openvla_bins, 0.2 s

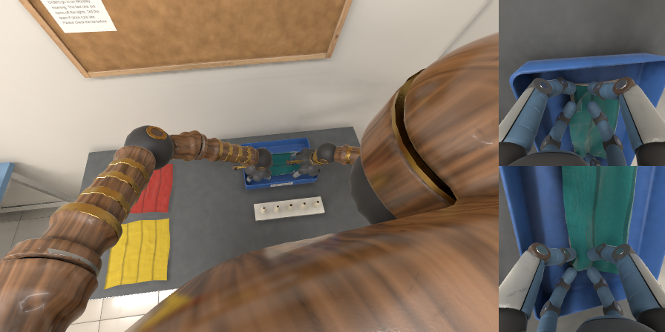R 254 5 1111, -17 20 97, 63 -74 26, 35, tips 0 -28 179, 27 0 178, 0 27 179, -27 0 179. L 39 24 1102, -3 18 98, -77 -63 10, 36, tips 0 28 179, 27 0 179, 0 -28 179, -27 0 179. Base. Head -28 64. Camera 1861, 0 -43 -90

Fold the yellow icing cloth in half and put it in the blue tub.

128 127 123 128 128 128 47 128 128 128 128 128 128 128 128 128 128 128 128 128 127 123 128 128 128 47 128 128 128 128 128 128 128 128 128 128 128 128 128 128 128 128 128
